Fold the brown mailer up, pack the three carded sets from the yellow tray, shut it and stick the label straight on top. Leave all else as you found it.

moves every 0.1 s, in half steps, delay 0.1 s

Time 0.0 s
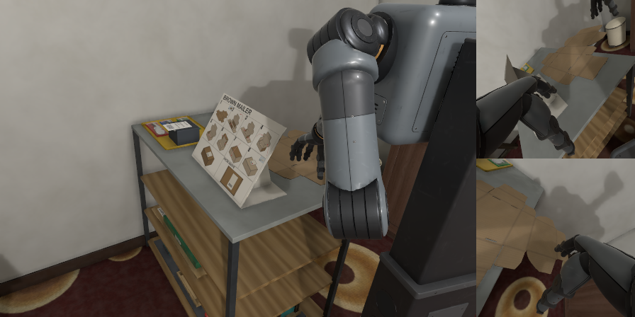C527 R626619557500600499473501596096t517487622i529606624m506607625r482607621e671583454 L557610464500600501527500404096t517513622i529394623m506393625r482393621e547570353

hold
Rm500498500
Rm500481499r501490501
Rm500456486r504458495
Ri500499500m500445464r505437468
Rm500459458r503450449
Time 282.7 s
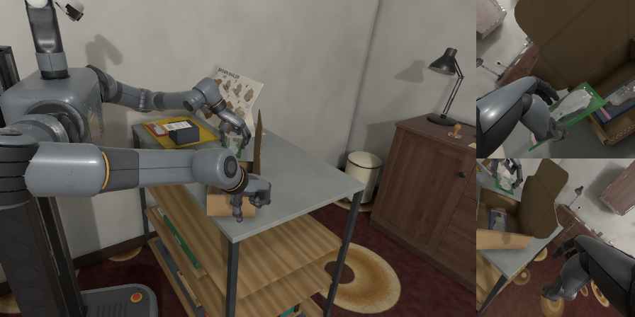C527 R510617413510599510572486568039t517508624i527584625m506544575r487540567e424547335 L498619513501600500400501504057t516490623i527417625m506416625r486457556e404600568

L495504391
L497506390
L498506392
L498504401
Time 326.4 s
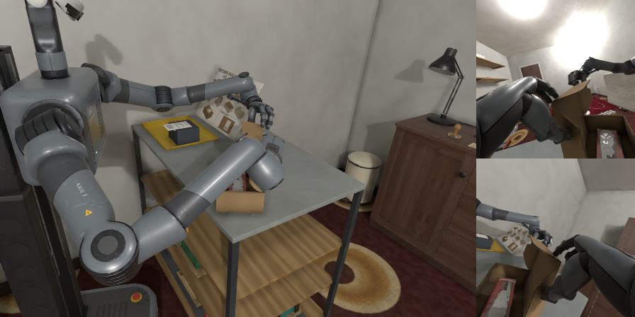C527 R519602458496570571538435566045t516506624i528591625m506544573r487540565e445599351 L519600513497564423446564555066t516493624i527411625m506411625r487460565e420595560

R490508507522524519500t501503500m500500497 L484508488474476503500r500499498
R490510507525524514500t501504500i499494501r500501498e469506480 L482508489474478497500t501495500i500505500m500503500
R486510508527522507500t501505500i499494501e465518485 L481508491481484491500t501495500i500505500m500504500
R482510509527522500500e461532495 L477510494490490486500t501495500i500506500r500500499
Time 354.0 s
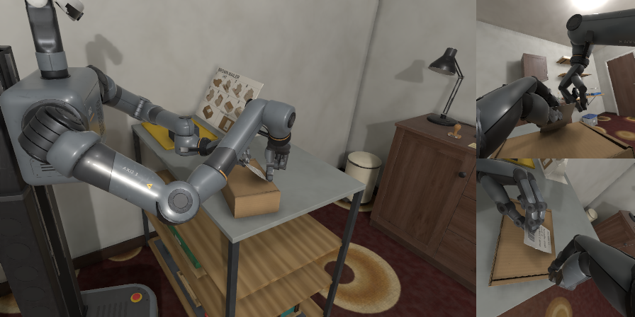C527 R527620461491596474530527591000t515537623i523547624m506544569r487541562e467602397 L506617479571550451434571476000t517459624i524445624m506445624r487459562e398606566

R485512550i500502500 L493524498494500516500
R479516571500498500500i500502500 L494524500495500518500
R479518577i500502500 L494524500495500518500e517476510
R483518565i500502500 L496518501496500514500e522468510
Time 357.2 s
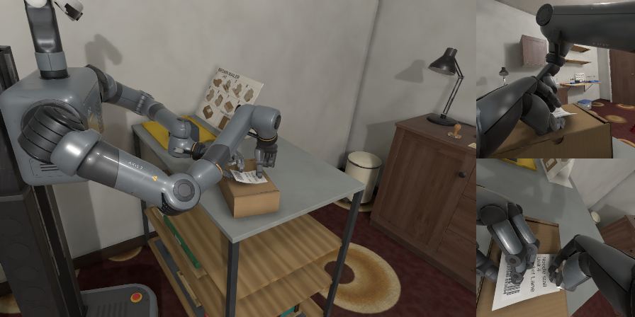C527 R521630483492596474529527592000t514536622i523546622m506544569r487541562e465604409 L499625477563558448423558473019t517472624i525436625m506436624r487460567e399601569

L474502491
hold
Rt501502500 L499502498
hold
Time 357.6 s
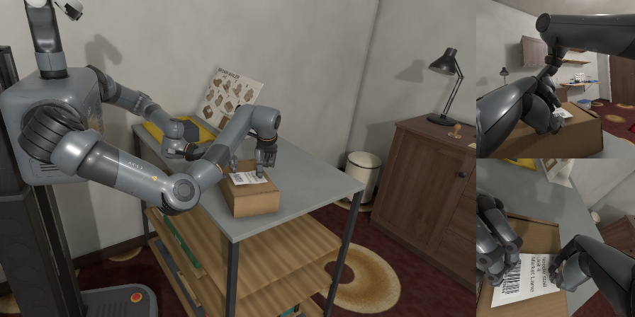C527 R521630483492596474529527592000t514536622i523546622m506544569r487541562e465604409 L495625475563558448423558473018t517471624i525436625m506436624r487460567e397602569

hold
hold
hold
L504502499
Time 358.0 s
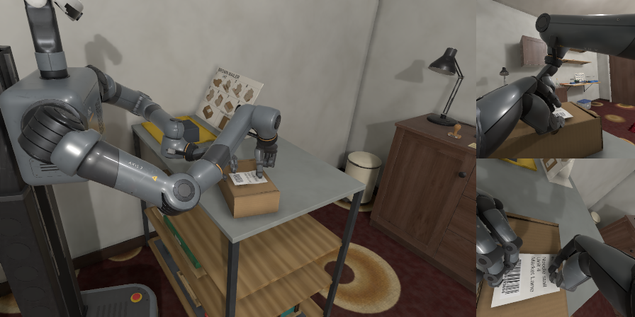C527 R521630483492596474529527592000t514536622i523546621m506544569r487541562e465604409 L495625475563558448423558473018t517471624i525436625m506436624r487460567e397602569

hold
hold
hold
R502498493 L491476528510498493500
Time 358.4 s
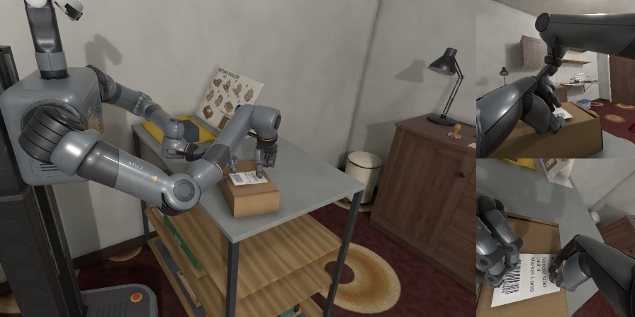C527 R521630483492596474529527592000t514536622i523546621m506544569r487541562e465604409 L495625475563558448423558473018t517471624i525436625m506436624r487460567e398602569

R498486492 L479452558519496486500
R474482489 L480450575521498486500
R449482483t502507498i500495498 L484456580518498489500
R458490483t501496501i500504502m500500506r500499505 L487458583516498489500
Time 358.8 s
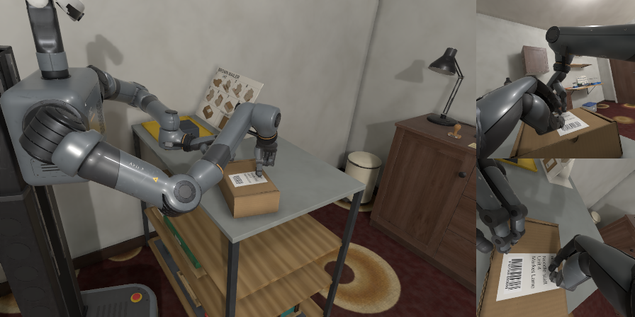C527 R518628481492596474529527592000t515538622i524551624m506544569r487541562e464607405 L492616488569558457429568480018t517471624i525436625m506436624r487460567e388587578

R478498490t501498502i500503502 L488460582515498487500
R491508496m500500505 L488462582515498487500e439428513
R496514499t500501501i500499500 L489466576514498490500e433454505
R496524499t501504500 L493478548508498493500e454480501
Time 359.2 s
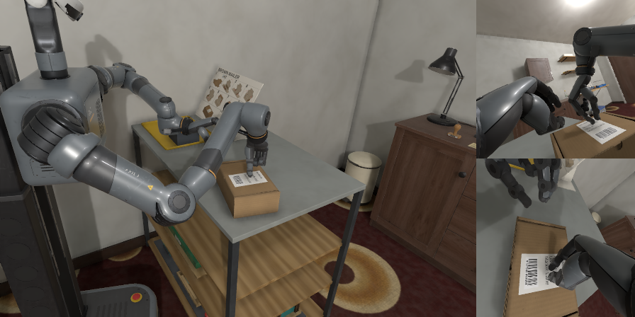C527 R513628479492596474529527592000t516536624i524553625m506544575r487540567e462609403 L489608507574557464436576487018t517471624i525436625m506436624r487460567e374572581

R496530499t501501499i500498499 Le484498501
R498526499t501507497i499494497m500500499r500500499
R499520496m500500497r500500497 L504502499500500500500
R500502494t501504499i500501501
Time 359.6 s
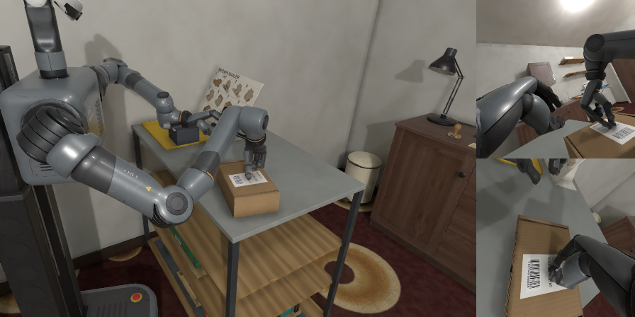C527 R512630480492596475529526592000t515537623i523546622m506544574r487540566e462610403 L488606511576556466438577488018t517471624i525436625m506436624r487460567e372572581

R500486492i500502501m500500497r500500497
R496484495m500500497r500500497
R491486496m500500497
R472492491r500501499
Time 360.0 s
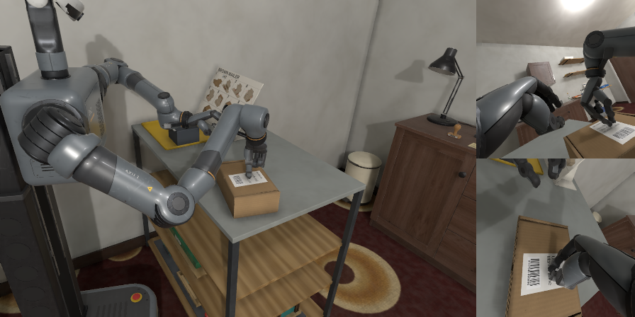C527 R512628479492596474529527592000t515538623i524549624m506544570r487540562e462609403 L488606511576556466438577489018t517471624i525436625m506436624r487460567e372572581

R459496489
R463498488
R472500491
R484504496
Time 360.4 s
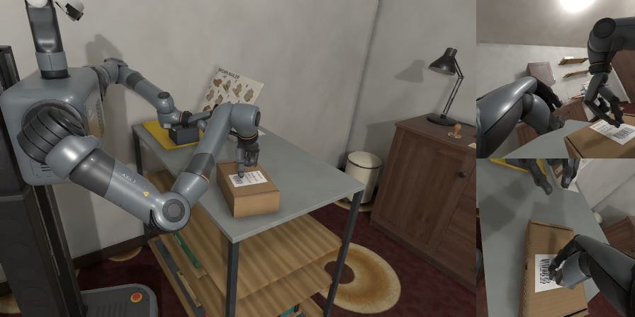C527 R504627476492596474529527592000t516539623i524550624m506544569r487541561e459613399 L488606511576556466438577489018t517471624i525436625m506436624r487460567e372572581

R493510498
R498524499
R500532500
R500522500
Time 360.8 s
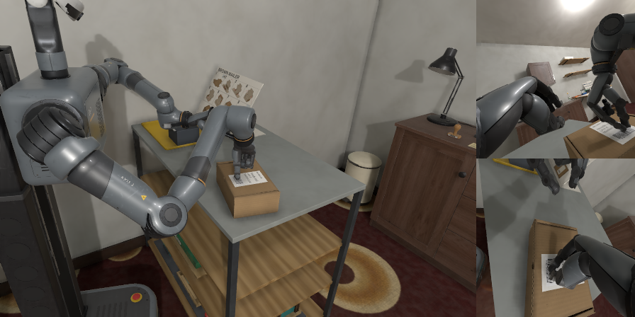C527 R503630476492596474529527592000t515538623i524548623m506544569r487541561e458615399 L488606511576556466438577488018t517471624i525436625m506436624r487460567e372572581

hold
hold
hold
R498516494t501504499
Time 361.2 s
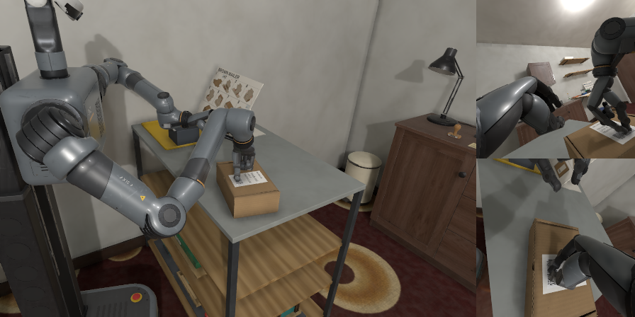C527 R503631477492596474529527592000t515537623i523546622m506544569r487541561e458615399 L488606511576556466438577488018t517471624i525436625m506436624r487460567e372572581

hold
R498512494t501503499i500504502
R498490494t501493501i501515504m500500501r500499501
R496468495t500474502i503535505m500500504r500499503
R493462498502496493500t501462500i504544501m500500506r500499505
R487472499504492486500t501469499i503533499
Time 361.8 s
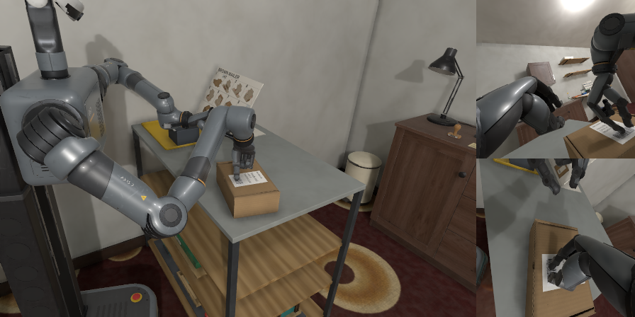C527 R502626476492596474529527592019t515522625i526570628m506543571r487540564e459614398 L489606511576556466438577488018t517471624i525436625m506436624r487460567e372572581

R483484499507488479500
R480492497509484474500
R478496496509484472500i500501499
R476498497508484471500
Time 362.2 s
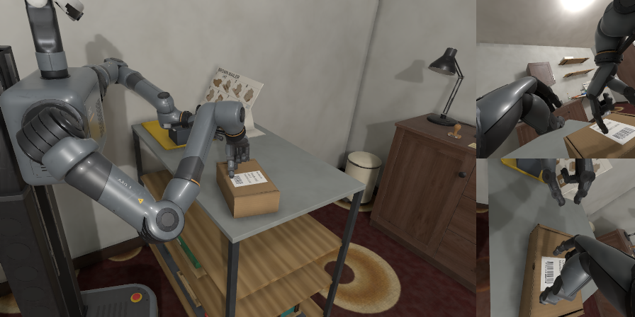C527 R499623476511597480523517596055t516498624i528595626m506544575r487540567e455616392 L488606511576556466438577488018t517471624i525436625m506436624r487460567e372572581

R476498497510482470500t501501500i500499499
R474498497511482472500i500499500
R476500497511484472500
R476500497510484470500
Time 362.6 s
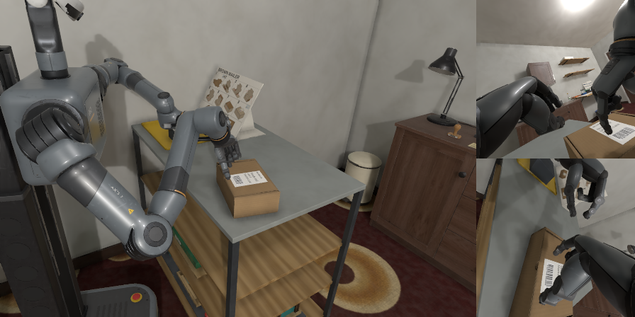C527 R494623475535593490513506599053t517498624i528594625m506544575r487540567e449620383 L488606511576556466438577488018t517471624i525436625m506436624r487460567e372572581

R476500495508482471500
R476500495509482472500
R478500496511484472500
R478502496510484470500
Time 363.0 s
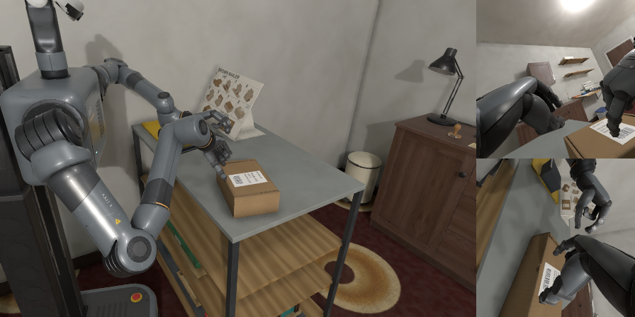C527 R490622475555583502500497600053t517499624i528594625m506544575r487540567e441622374 L488606511576556466438577488018t517471624i525436625m506436624r487460567e372572581

R478502496510482470500
R476502497509482472500
R478500496509484472500
R480502495509484472500
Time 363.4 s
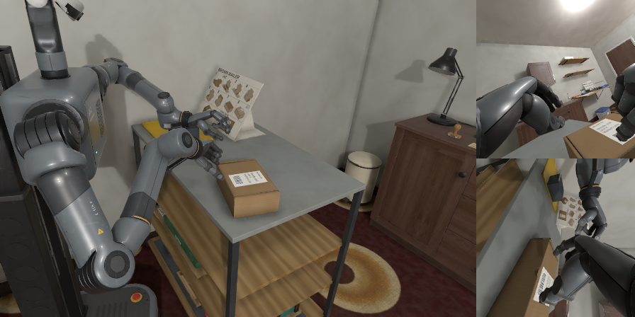C527 R485622475571568516486492599053t517499624i528594625m506544575r487540567e432623364 L488606511576556466438577488018t517471624i525436625m506436624r487460567e372572581

R487502498505490482500
hold
hold
hold
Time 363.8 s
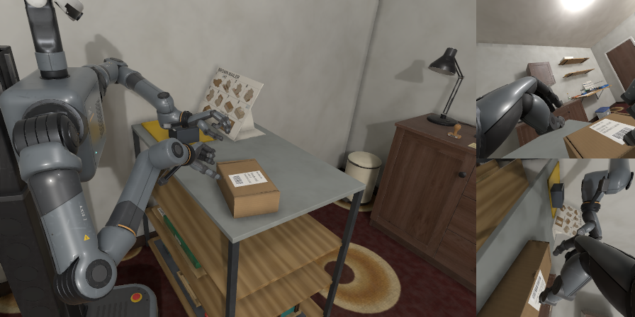C527 R483622474577560523479490597053t517499624i528594625m506544575r487540567e428623361 L488606511576556466438577488018t517471624i525436625m506436624r487460567e372572581

hold
hold
R500522500
R502546501
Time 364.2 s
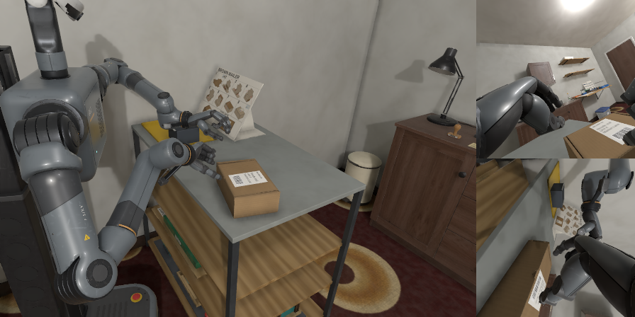C527 R483624475577560523479490597053t517499624i528594625m506544575r487540567e427623361 L488606511576556466438577488018t517471624i525436625m506436624r487460567e372572581

R504556501
R504556501
R504550501
R504542501
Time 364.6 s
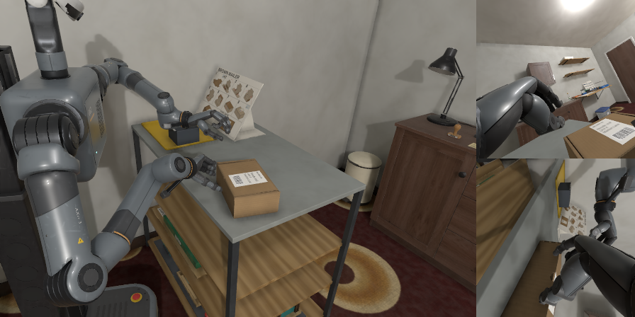C527 R485636475577560523479490597053t517499624i528594625m506544575r487540567e422625361 L488606511576556466438577488018t517471624i525436625m506436624r487460567e372572581

R507530502
R512518505
R521512507
R525508507502498499500
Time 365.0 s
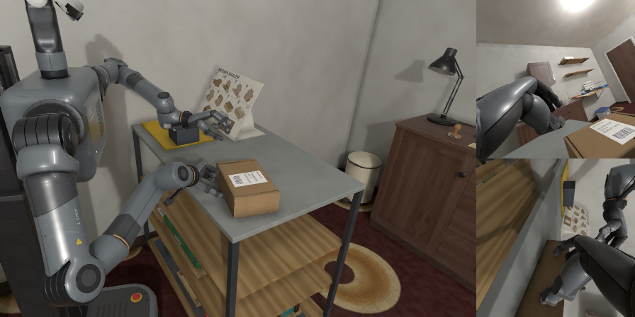C527 R487641476577560523479490597053t517499624i528594625m506544575r487540567e422626362 L488606511576556466438577488018t517471624i525436625m506436624r487460567e372572581

R528504511
R532500516500496500500
R539500520500494500500
R544500523500494500500t499500500
